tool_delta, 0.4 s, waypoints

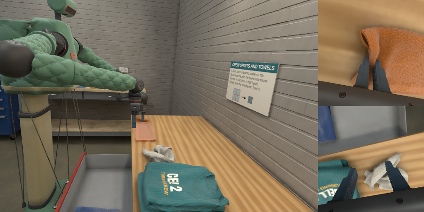R -112 350 967, -1 100 0, -15 0 99, 55. L -114 561 1661, 1 100 -8, 15 -8 -99, 9. Base. Camera 1387, 2 24 97, 100 -7 0

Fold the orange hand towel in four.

R501500499500499499500 L500514473504500501496
